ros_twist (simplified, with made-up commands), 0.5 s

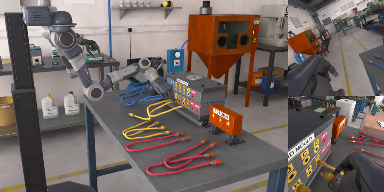R 611 -303 960, 47 4 -88, 7 -100 -1, 5, tips 17 32 124, 16 59 126, 6 45 63, -10 43 56, -22 42 51. L 396 453 1105, 37 -20 -91, -93 -17 -34, 19, tips 15 -23 124, 15 -71 125, 6 -43 74, -10 -40 66, -21 -39 60. Base. Camera -115 -1568 1445, 39 87 -31, 91 -41 0

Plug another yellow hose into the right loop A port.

right_twist: {linear: {x: 0.052, y: -0.003, z: -0.061}, angular: {x: 0.00, y: 0.00, z: -0.12}}
right_gripper: {position: 0.000}
right_thumb: {thumb_x: -0.006, thumb_y: -0.020, thumb_z: 0.010}
right_index: {index_x: -0.003, index_y: 0.021, index_z: 0.012}
right_middle: {middle_x: 0.000, middle_y: 0.000, middle_z: -0.002}
right_ring: {ring_x: 0.000, ring_y: 0.000, ring_z: 0.000}
right_little: {little_x: 0.000, little_y: 0.000, little_z: 0.000}
left_twist: {linear: {x: -0.001, y: 0.000, z: 0.000}, angular: {x: 0.00, y: 0.00, z: 0.00}}
left_gripper: {position: 0.019}
left_thumb: {thumb_x: 0.000, thumb_y: 0.000, thumb_z: 0.000}
left_index: {index_x: 0.000, index_y: 0.000, index_z: 0.000}
left_middle: {middle_x: 0.000, middle_y: 0.000, middle_z: 0.000}
left_ring: {ring_x: 0.000, ring_y: 0.000, ring_z: 0.000}
left_little: {little_x: 0.000, little_y: 0.000, little_z: 0.000}
cmd_vel: {linear: {x: 0.000, y: 0.000}, angular: {z: 0.000}}
